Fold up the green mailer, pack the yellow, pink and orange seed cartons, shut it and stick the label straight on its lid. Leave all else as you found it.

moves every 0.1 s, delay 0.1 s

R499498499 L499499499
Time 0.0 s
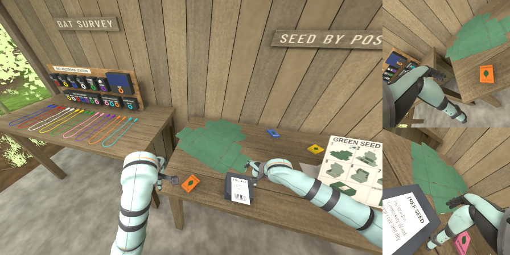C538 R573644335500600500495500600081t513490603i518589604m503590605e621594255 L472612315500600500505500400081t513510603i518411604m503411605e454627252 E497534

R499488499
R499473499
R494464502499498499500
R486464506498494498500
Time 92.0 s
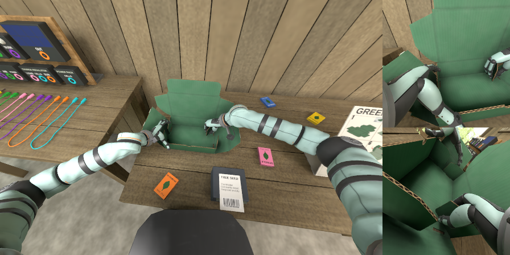C553 R524637343499600508410496543000t516537604i518547605m503543604e600580285 L477625330566575510512503401081t513531588i518390590m507382586e390596261 E500544

L512507501496492499500t501499501m494522512
L513507501496491499500m494523512
L513507500496492499500m494524512e518513503
L510507500496496499500t501499502m494525512
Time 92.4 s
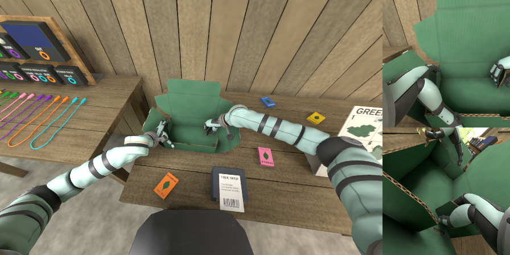C553 R524637343499600508410496543000t516537604i518547605m503543604e600580285 L480625331564574521528503404081t512531588i518390590m506384587e397604259 E500544

Lm497525510
hold
R502510499499500499500 L507504499498501500500m504520507
Lm505519507
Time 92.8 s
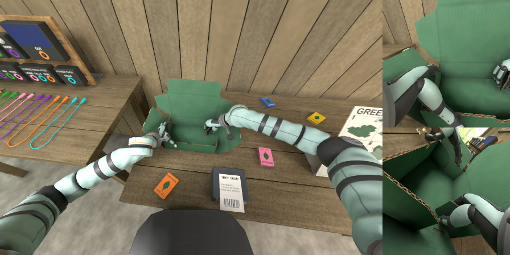C553 R525637343499600508410496543000t516536604i518547605m503543604e600579285 L481626331563574522533501405081t513531590i518390590m497391592e399605260 E500544

Lt501500500m506518506
Rt499515494i499490496m501496498
R502509499t500505498i499496499m500499499 L507505498t500500499m507517506
R502508499t500499500i500501500m500501500 Lt500500499m507517506
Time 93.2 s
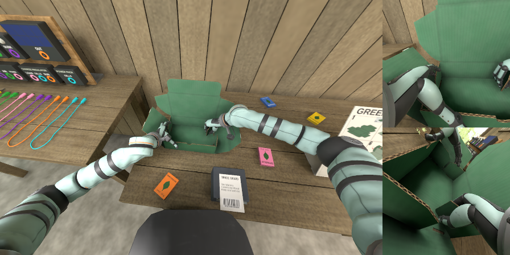C553 R525637343500600508410496544000t516536604i518547605m503543604e601579285 L481626331563575522533500406081t514531590i518391590m498392592e400605260 E500544

R501507498t500499500m500502500 L507505499i499499500m507516506
R501506498t500498500i501502500m500502500
Rt500497500i500503500m500503500 L503504499m506511504
R501503499t500492500i500506500m500506500 Lt501500500m506508503
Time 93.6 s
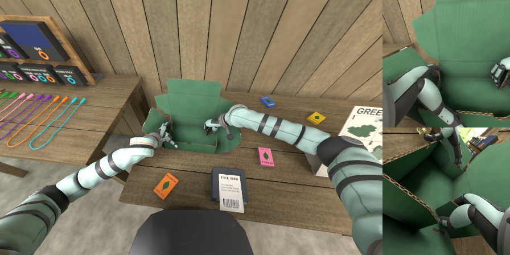C553 R524637343500600508410496543000t516535604i518549605m503546604e600579284 L481627331563575521532500405081t513531589i523392591m501397595e399605259 E500544

R501493499t498484501i500513500m500512501 Li494497498m506506502
R501481499t498476500i500521499m500516501 Lt501501499i493497497m506504501
R501467500t498478500i500519500m501517501 Li492497497m505503501
R501460499t499482500i500517500m501519500 Lt499500500i491497497m505501501
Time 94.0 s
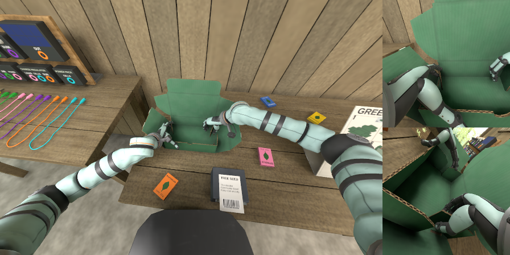C553 R524631342500600507410497543030t514518604i518564605m503559605e601577284 L482627330563575521531500405081t515531588i524391591m503397594e399605259 E500544

R503458496499498500500t499484500i500515500m501519500 Lt498500500i490497497m506500500
R507460492499495502500t499488500i500510500 Lt497500500i489498497m506499499
R512463488499490504500i500505500m500508500 Li488499497m506499499
R516467485498485505500 Lt496500500i487500498m506498499
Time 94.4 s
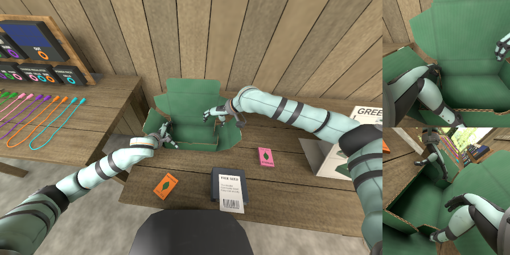C553 R527613340498600507408495538067t513500604i518581605m504579605e605567284 L482627330563575520531500405081t515532588i523389589m503394593e399605259 E500544

R519470485498483506500 Li486500499m507498499
R523473488498484507500 Li486501500m508498500
R531480499499488509500 Lt497499501i485503501m508498500
R537488510500493510500 Li485504501m509498500
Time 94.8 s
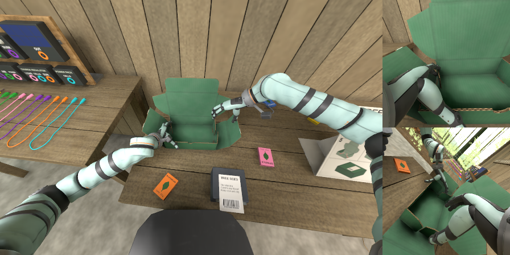C553 R536600335487599503402486516071t512498604i518581605m503580605e613562279 L482627330563575520531499405081t513532588i522387587m502392591e399605259 E500544

R535495519500497510500 Li484505502m509498500
R528499524501500508500 Lt497500500i484505502m510498499
R517501524501500505500 Li484506502m510498499
R508501520500500503500 Li483507502
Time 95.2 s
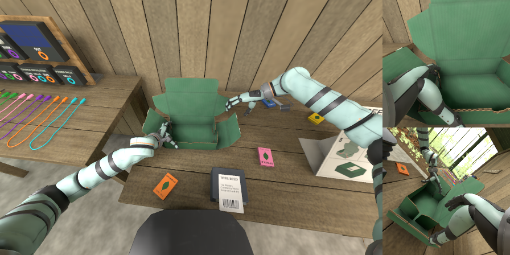C553 R550599345472596504405472512071t512498604i518581605m503580605e613566277 L481627330563575521531500405081t512531589i520387588m502389591e399605259 E500544

R504501503500501503500 Lm511499500
R503501485501501504500 Li484508503
R507501474501500505500 Li484508503
R514503469501500506500e521503471 Lm512501501
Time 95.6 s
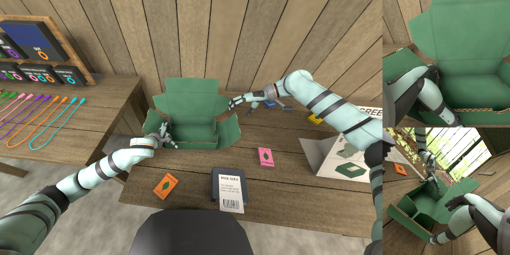C553 R552599342467594504406467512071t512498604i518581605m503580605e615568275 L482627330563575522532501405081t512531589i519388588m502388590e399606259 E500544

R521508467501500508500e521509465 Li484509503m512502501
R527513469501500509500e515523463
R531522479501499509500e503535470 Lt499499500m512503502
R530530490500499510500e492542480 Lm513504502
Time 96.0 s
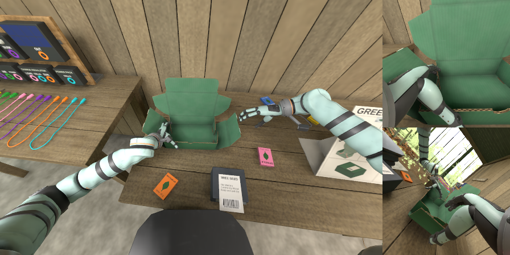C553 R564606329454589507412454511071t512498604i518581605m503580605e624577257 L481627331563575522532501405081t512531589i518390590m502387590e399606259 E500544

R516536497500500510500e482545490 Lt500499500m513505502
R499537500501500509500e476544496
R481526502e478531502 Lm513506502
R467512503500500501500e484517506 Li484506501
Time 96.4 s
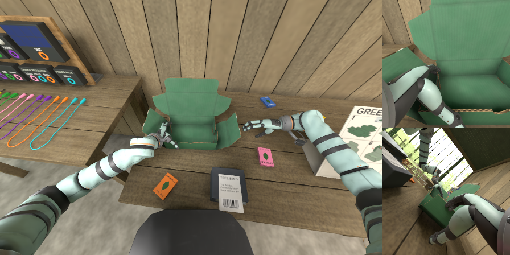C553 R564620328443582507419443510071t512498604i518581605m503580605e615594254 L481627331563575522532501405081t513531588i518391590m502387590e399606259 E500544

R463498504 Lm513506502
R464488504 Lm514507503
R465484504 Lt498499501
R465485503 Lm514508503
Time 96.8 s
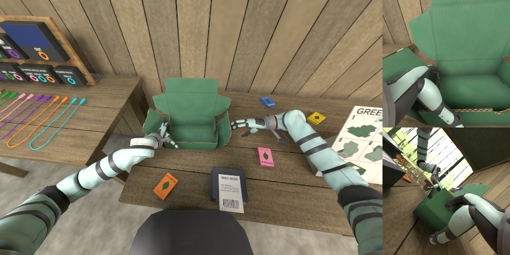C553 R550618330443582507419443510070t512498604i518581605m503580605e612596257 L481627331563575522532501405081t513531588i518391590m502387590e399606259 E500544

R465491504500500498500i499500500
R466496504500500496500 Li484505500
R474499502499500495500 Lm514509503
R485500501499501495500i500501500
